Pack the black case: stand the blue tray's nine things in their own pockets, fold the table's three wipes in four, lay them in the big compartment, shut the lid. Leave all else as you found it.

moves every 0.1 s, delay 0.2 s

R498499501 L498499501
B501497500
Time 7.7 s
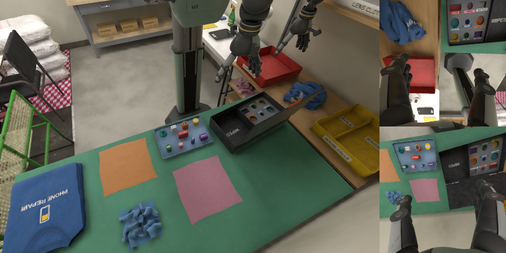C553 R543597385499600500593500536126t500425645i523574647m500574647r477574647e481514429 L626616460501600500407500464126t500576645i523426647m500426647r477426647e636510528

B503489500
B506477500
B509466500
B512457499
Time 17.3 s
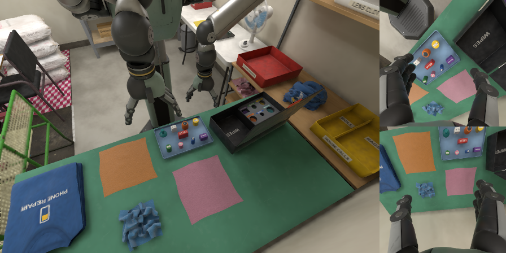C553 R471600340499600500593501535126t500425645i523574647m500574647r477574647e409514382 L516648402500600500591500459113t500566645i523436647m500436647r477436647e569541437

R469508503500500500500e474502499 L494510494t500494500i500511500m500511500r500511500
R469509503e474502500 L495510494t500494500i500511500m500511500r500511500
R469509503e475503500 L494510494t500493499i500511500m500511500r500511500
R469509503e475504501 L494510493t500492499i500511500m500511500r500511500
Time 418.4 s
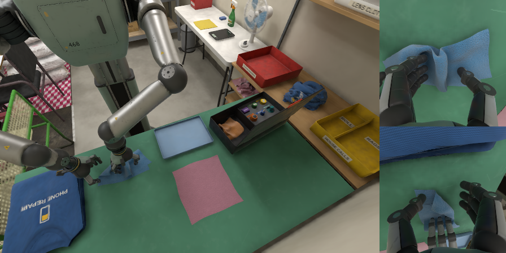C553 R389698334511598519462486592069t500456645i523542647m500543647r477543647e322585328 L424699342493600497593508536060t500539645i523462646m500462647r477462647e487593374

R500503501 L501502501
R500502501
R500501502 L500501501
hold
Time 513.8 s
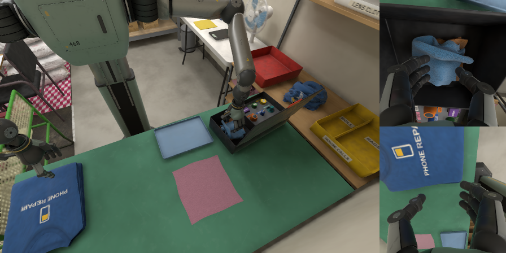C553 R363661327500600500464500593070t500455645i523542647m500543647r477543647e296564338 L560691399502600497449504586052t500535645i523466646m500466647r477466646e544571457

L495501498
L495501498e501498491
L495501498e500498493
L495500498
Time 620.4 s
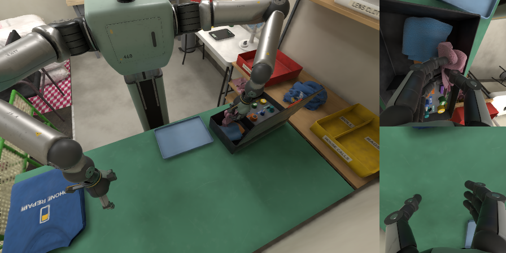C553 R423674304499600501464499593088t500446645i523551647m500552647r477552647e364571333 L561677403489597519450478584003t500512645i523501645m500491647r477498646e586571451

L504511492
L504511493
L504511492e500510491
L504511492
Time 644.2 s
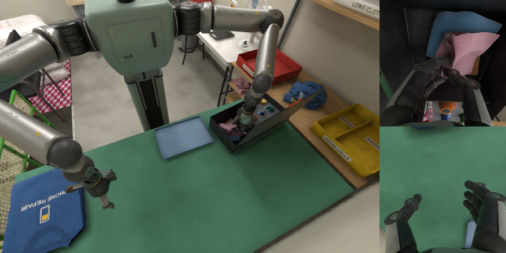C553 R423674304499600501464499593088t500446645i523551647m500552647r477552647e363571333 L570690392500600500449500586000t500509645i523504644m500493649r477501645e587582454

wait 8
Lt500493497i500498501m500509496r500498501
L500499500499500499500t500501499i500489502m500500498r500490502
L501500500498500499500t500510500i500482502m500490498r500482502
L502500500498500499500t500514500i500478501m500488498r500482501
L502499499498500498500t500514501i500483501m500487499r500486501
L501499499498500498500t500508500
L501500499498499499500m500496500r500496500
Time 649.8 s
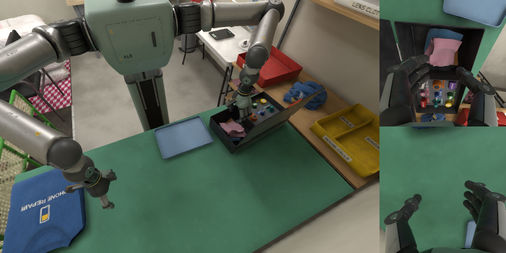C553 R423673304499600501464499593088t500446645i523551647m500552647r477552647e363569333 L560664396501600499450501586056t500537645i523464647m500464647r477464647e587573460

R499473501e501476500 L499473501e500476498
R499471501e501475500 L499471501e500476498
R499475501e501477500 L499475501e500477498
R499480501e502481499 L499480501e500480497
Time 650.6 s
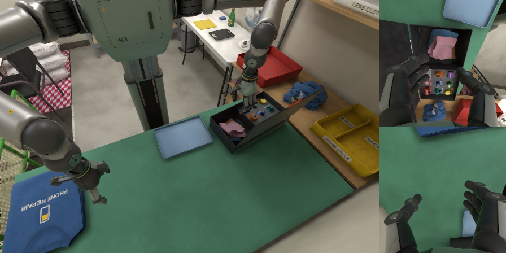C553 R423654304499600501464499593088t500446645i523551647m500552647r477552647e363552334 L560645396501600499450501586056t500537645i523464647m500464647r477464647e587556461

R499477501e502478499 L499477501e500478497
R499478501e502479499 L499478501e500477497
R499483501e503481499 L499483501e500478496
R499489501e503487499 L499489501e500485496
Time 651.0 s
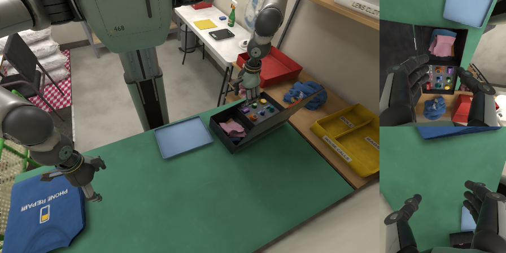C553 R423643304499600501464499593088t500446645i523551647m500552647r477552647e363539334 L560634396501600499450501586056t500537645i523464647m500464647r477464647e587544461

hold
hold
hold
L499497500500500500500
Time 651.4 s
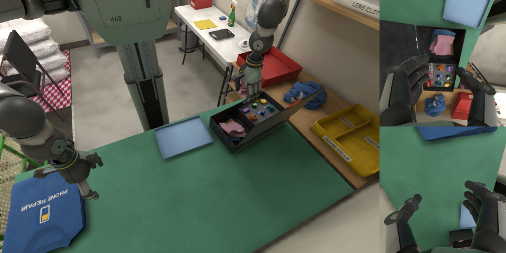C553 R423639304499600501464499593088t500446645i523551647m500552647r477552647e363536333 L560630396501600500450501586056t500537645i523464647m500464647r477464647e587540460

L499498501
L501497501t500498500i500502500m500502500r500502500
L507493499t500494500i500506500m500506500r500506500
L514487497499500500500t500491500i500509500m500509500r500509500
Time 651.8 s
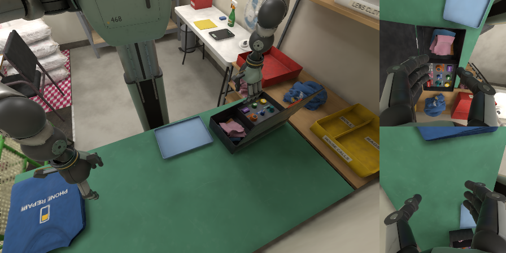C553 R423639304499600501464499593088t500446645i523551647m500552647r477552647e363536333 L560630396501600500450501586056t500537645i523464647m500464647r477464647e587540460

L522481496498500499500t500495500i500503500m500503500r500503500
L528477495498500498500t500495499i500502499m500502499r500502499e500490509
L530476495498499499500t500499500i500502500m500502500r500501500e499486507
L530476494498499499500t500496500i500505500m500505500r500505500e498484503
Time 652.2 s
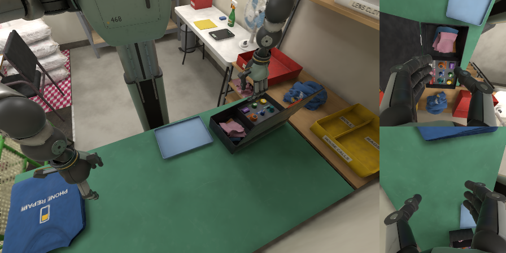C553 R423639304499600501464499593088t500446645i523551647m500552647r477552647e363536333 L566625395501600498450502586043t500531645i523470647m500471647r477471647e586540463

L530479491498500498500t500496500e499488500
L530484488497500498500t500496500i500504500m500504500r500504500e499491496
L530491484498500498500t500497500r500501500e499490489
L530496480498500498500t500499500r500501500
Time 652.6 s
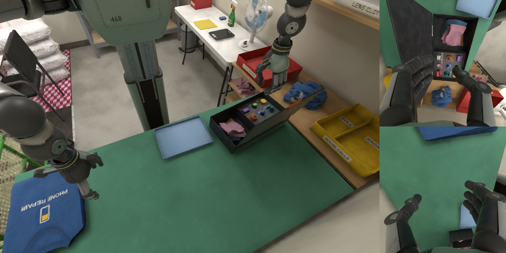C553 R423639304499600501464499593088t500446645i523551647m500552647r477552647e363536333 L580615392503600495449506586037t500528645i523474647m500474647r477474646e586534466

L530499479497500498500t500498500i500501500m500501500r500501500
L529499479497500498500t500499500
L527499481497500498500
L523499483
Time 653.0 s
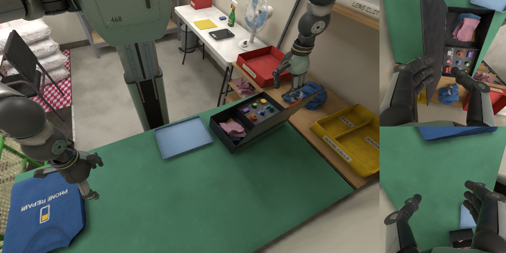C553 R423639304499600501464499593088t500446645i523551647m500552647r477552647e363536333 L594613384505600491449510586033t500526645i523476647m500476647r477475646e586531461

L517499487498500499500
L510499492
L504499497499500499500
hold
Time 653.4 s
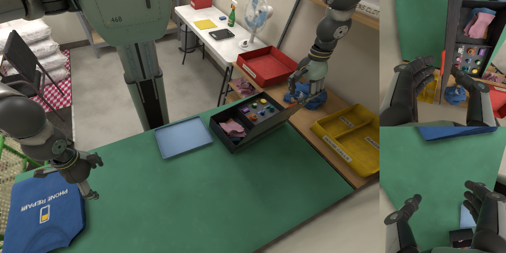C553 R423639304499600501464499593088t500446645i523551647m500552647r477552647e363536333 L605614376506599489449513585032t500525645i523476647m500476647r477476646e585530455

hold
hold
L498503502
L498508502
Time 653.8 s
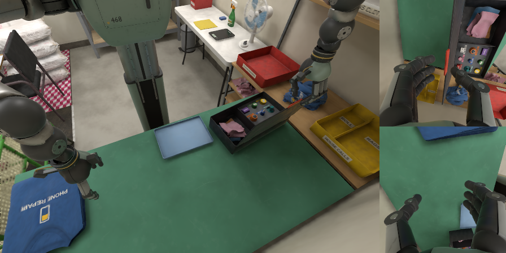C553 R423639304499600501464499593088t500446645i523551647m500552647r477552647e363536334 L607614375507599488449514585032t500525645i523476647m500476647r477476646e585530454

L498512503
L497514504500500499500e500501498
L496515505
L496514505499501499500
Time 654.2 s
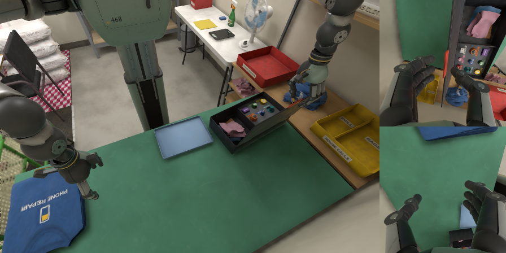C553 R423639304499600501464499593088t500446645i523551647m500552647r477552647e363536333 L607617376507599488449514585032t500525645i523476647m500476647r477476646e585531454

L494509509498500499500
L492504513497500499500
L491500515497500499500
L491498516497500499500
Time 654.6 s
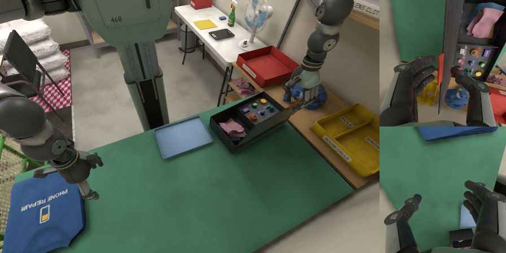C553 R423639304499600501464499593088t500446645i523551647m500552647r477552647e363536333 L605623378508599487450515585031t500525645i523476647m500476647r477476646e586533457

L491498517497500499500
L490499517497500499500
L490499516497501499500
L490500516497501500500
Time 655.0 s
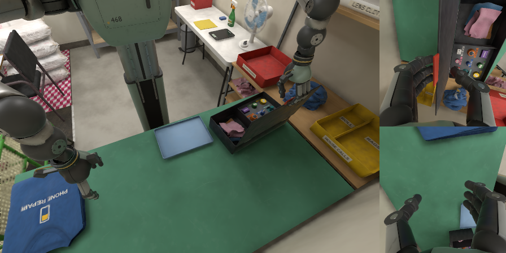C553 R423639304499600501464499593088t500446645i523551647m500552647r477552647e363536334 L601624384510598482450520584032t500525645i523476647m500476647r477476646e586538468

L491501517497501501500
L491502517496501502500
L491502516495500502500
L490503516496501501500e494512523
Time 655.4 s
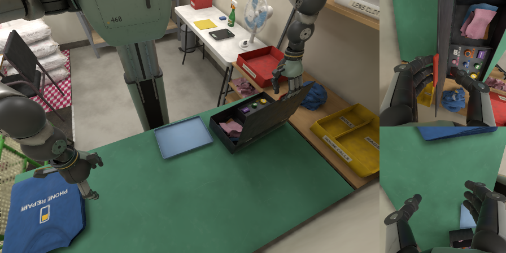C553 R423639304499600501464499593088t500446645i523551647m500552647r477552647e363536333 L597624392510597477451525584032t500525645i523476647m500476647r477476646e583546482

L490503516496501501500e493509522
L491504516496501502500
L491504516496501502500
L491504515495501501500
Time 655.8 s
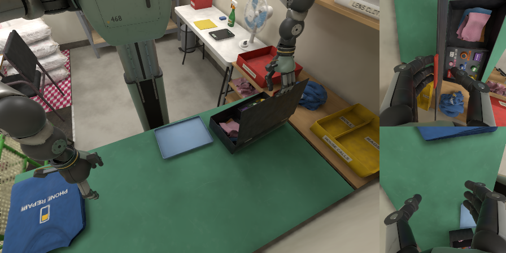C553 R423639304499600501464499593088t500446645i523551647m500552647r477552647e363536333 L594625397508595471452529582032t500525645i523476647m500476647r477476646e580550491

L492505515496501501500
L493504513497501501500
L494503509497501501500
L495503506
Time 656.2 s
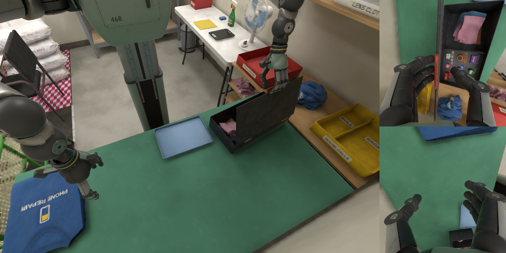C553 R423639304499600501464499593088t500446645i523551647m500552647r477552647e363536333 L590628404506593465452534581032t500525645i523476647m500476647r477476646e575556501

L497501504
hold
hold
L498501504498500501500t500502500i500498500m500498500r500498500
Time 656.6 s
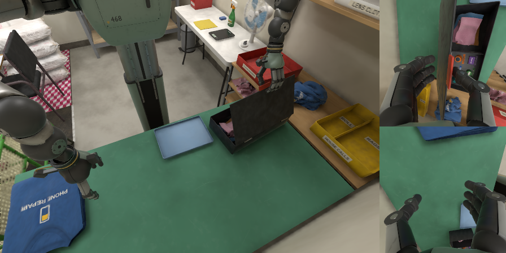C553 R423639304499600501464499593088t500446645i523551647m500552647r477552647e364536333 L588629406505592462453535581032t500526645i523476647m500476647r477476646e572558505

L496504507497500501500t500506500i500495500m500495500r500495500
L494506511497501501500t500510500i500491500m500491500r500491500e489512513
L493507513496502502500t500508500e487512514
L492509513496501502500e485510517
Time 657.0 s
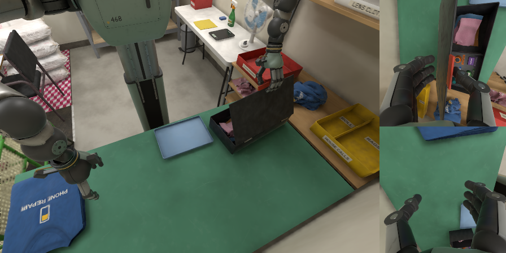C553 R423639304499600501464499593088t500446645i523551647m500552647r477552647e363536333 L588631408504591460453537580037t500528645i523473647m500473647r477473646e568561510

L492510513496501501500
L492510513496502501500
L493510513496502502500
L493511512496501502500
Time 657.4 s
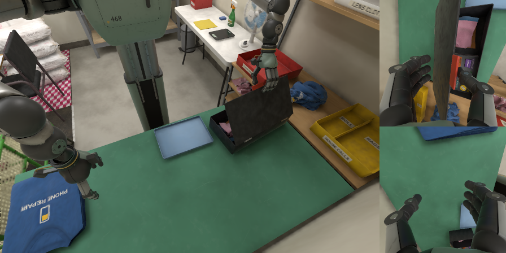C553 R423639304499600501464499593088t500446645i523551647m500552647r477552647e364536333 L585635413501589454454541579050t500535645i523467647m500467647r477467646e561565517

L494511512496501501500
L494511512496501501500
L494512511496501501500e485509510
L494513510496501501500e486510508
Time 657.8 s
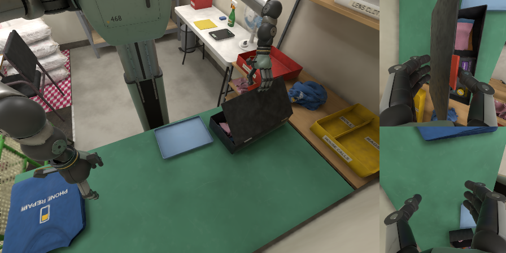C553 R423639304499600501464499593088t500446645i523551647m500552647r477552647e364536333 L582640418498586450454544577050t500535645i523467647m500467647r477467646e555567522

L494513510497502501500
L494513510497502501500t500499500
L495513509497501501500
L495513509
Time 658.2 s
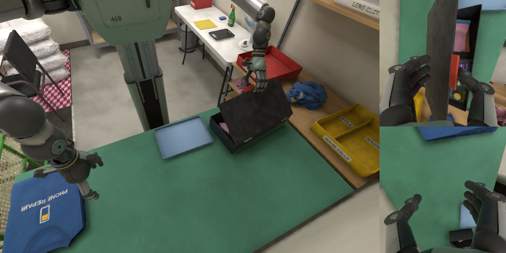C553 R423639304499600501464499593088t500446645i523551647m500552647r477552647e364536333 L580646422496583445455548576050t500535645i523467647m500467647r477467646e549570526

L495514509498500500500
L495514508e490508504
L495514507499500499500
L496515507499500499500
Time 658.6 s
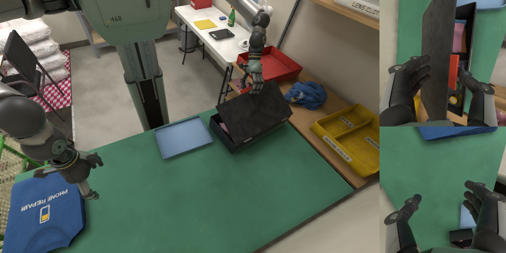C553 R423639304499600501464499593088t500446645i523551647m500552647r477552647e364536333 L578653426494581442456550574050t500535645i523467647m500467647r477467646e543573528

L496515506498500499500e498499501
L496515505t500499500e503493501
L497515505
L497514504499500500500
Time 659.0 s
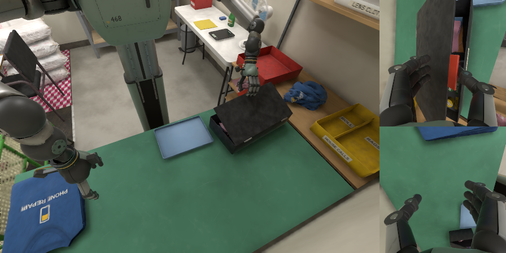C553 R423639304499600501464499593088t500446645i523551647m500552647r477552647e364536333 L576659428495580440456552573050t500535645i523467647m500467647r477467646e541574529

L497512504
L498509503499500499500
L498505502
L499502502
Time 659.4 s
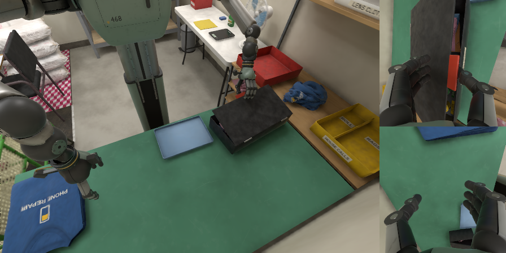C553 R423639304499600501464499593088t500446645i523551647m500552647r477552647e364536333 L575666429495579439456553573050t500535645i523467647m500467647r477467646e542574529

hold
hold
hold
L499501501
L499503501
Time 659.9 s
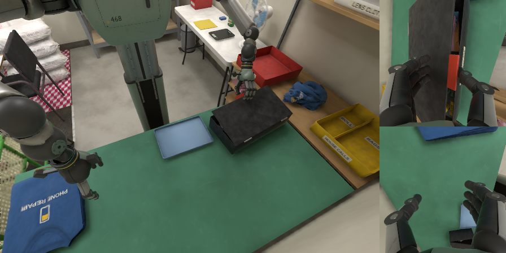C553 R423639304499600501464499593088t500446645i523551647m500552647r477552647e364536333 L575667430496579439457554572050t500535645i523467647m500467647r477467646e541575529

L499505501
L499505501
L499504501t500498500
L499504501
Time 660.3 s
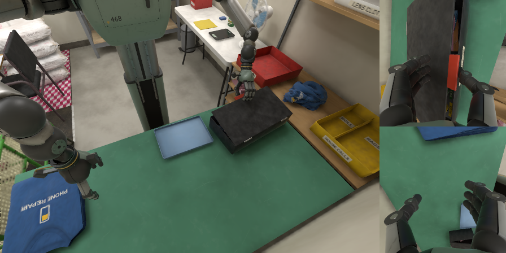C553 R423639304499600501464499593088t500446645i523551647m500552647r477552647e364536333 L575669430496579439457554572050t500535645i523467647m500467647r477467646e541575529

L499504501
L499504501500500499500
L499504501t500499500
L499505502
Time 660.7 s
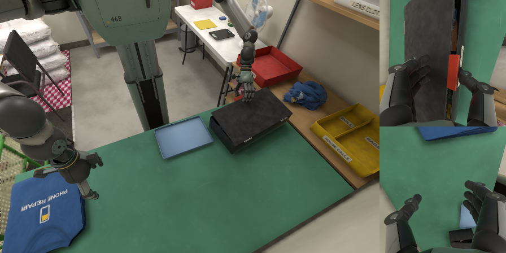C553 R423639304499600501464499593088t500446645i523551647m500552647r477552647e364536333 L575672430496579439457554573050t500534645i523467647m500467647r477467646e541576528

L498505502
L498504501e498506498
L499504501e495510498
L499504501e493512498
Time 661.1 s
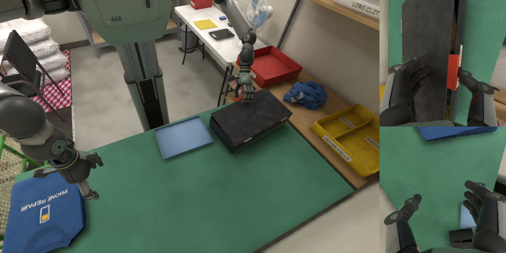C553 R423639304499600501464499593088t500446645i523551647m500552647r477552647e364536333 L575674431496579439457554573050t500534645i523467647m500467647r477467646e540578528

L499504501e493512498
L499504500e493512498
L500505501e494512497
L500505501e495510497
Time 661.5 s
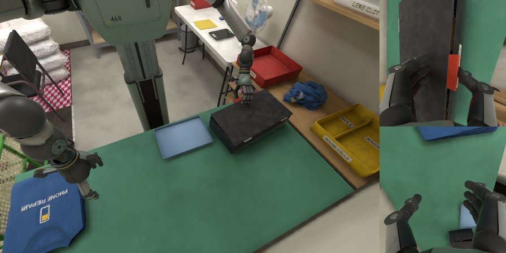C553 R423639304499600501464499593088t500446645i523551647m500552647r477552647e364536333 L575677431497579439457554572050t500534645i523467647m500467647r477467646e537583527

L499504500e495509497
L499504500t500500499e495509497
L499504500t500500499e495510497
L499504500t500500499e496509497
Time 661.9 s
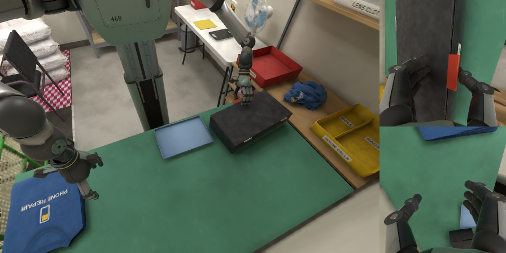C553 R423639304499600501464499593088t500446645i523551647m500552647r477552647e364536333 L575679431497579439457554572050t500534645i523467647m500467647r477467646e535586526

L499504500t500499500e496508497
L500504500t500500501e496508496
L499503501
L499499501500500500500
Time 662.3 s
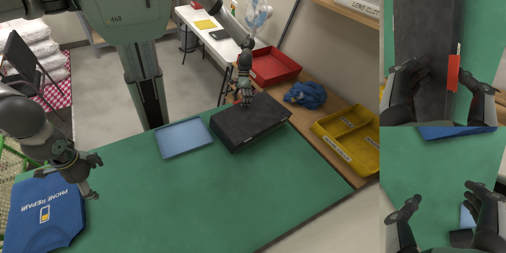C553 R423639304499600501464499593088t500446645i523551647m500552647r477552647e364536333 L575681430497579439457554572050t500535644i523467647m500467647r477466646e533590525

Lr500503501
Lr500502500
hold
hold
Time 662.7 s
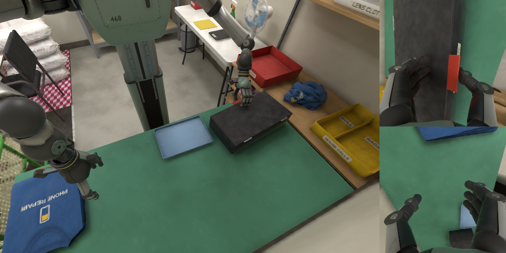C553 R423639304499600501464499593088t500446645i523551647m500552647r477552647e364536333 L575681430497579439457555572050t500535645i523467647m500467647r477466647e532591525

hold
L499500503m500499500r500501500
L499499503501500501500t500504500i500496500m500496500r500497500
L498499503502500501500t500507500i500492500m500492500r500493500e506494501
L498498503t500511500i500489500m500490500r500489500e508492501
L498498504501500501500t500512500i500488500m500488500r500488500e506493501
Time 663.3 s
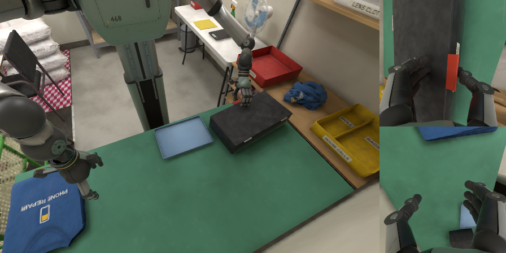C553 R423639304499600501464499593088t500446645i523551647m500552647r477552647e364536333 L574681431496580440457553573056t500537645i523464647m500464647r477464647e533590525

R499499501 L497498503502500501500t500511500i500490500m500490500r500490500e505495500
L497498503502500501500
L498498503
L498498503501500501500r500499500
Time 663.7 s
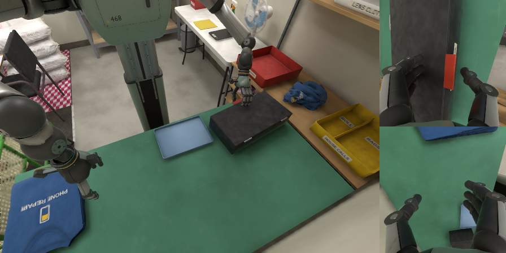C553 R423639304499600501464499593088t500446645i523551647m500552647r477552647e364536333 L574680432495581442456551574077t500548645i523453647m500453647r477453647e535588526

L498498503502500501500
L498498503
hold
hold
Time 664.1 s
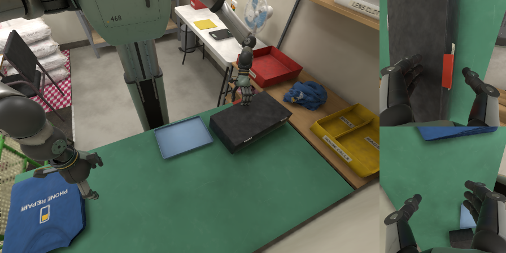C553 R423639304499600501464499593088t500446645i523551647m500552647r477552647e364536333 L573680433494582443456549575082t500550645i523451647m500451647r477451647e536586526

hold
L499492501502500501500t500503500i500497500m500496500r500497500
L499484502505499501500t500507500i500493500m500493500r500493500e514484502
L498477502508499501500t500509500i500491500m500491500r500491500e521474502
L496472502509499502500
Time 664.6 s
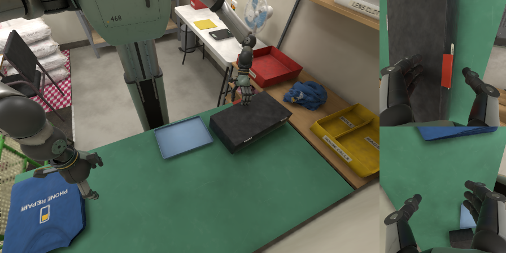C553 R423639304499600501464499593088t500446645i523551647m500552647r477552647e364536333 L573679433493583444455547576083t500551645i523451647m500451647r477451647e536585526

L495469502509499502500
L494470503509499502500
L491471503508499501500
L489472503507499500500e508488499
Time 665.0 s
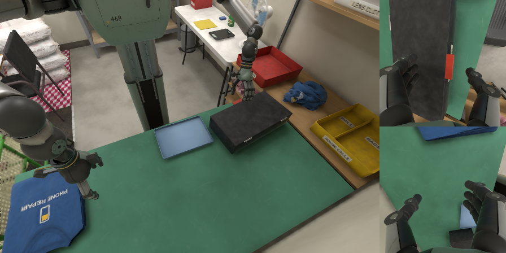C553 R423639304499600501464499593088t500446645i523551647m500552647r477552647e364536333 L572667435492589455453536580099t500559646i523442647m500442647r477442647e544575527

L489471503507499500500e508489499
L489471503507500500500e511487497
L489472503507500500500e515482494
L489472503507499500500e519473492
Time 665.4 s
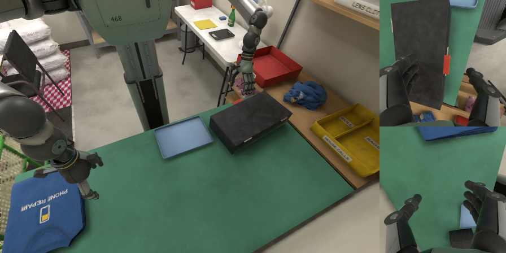C553 R423639304499600501464499593088t500446645i523551647m500552647r477552647e364536333 L568655436492593465451526583100t500559645i523442647m500442647r477442647e548569527

L490474502506499500500e519471491
L490477502505500500500e516476490
L492482502504500500500e512482492
L494488502503500501500e510487492
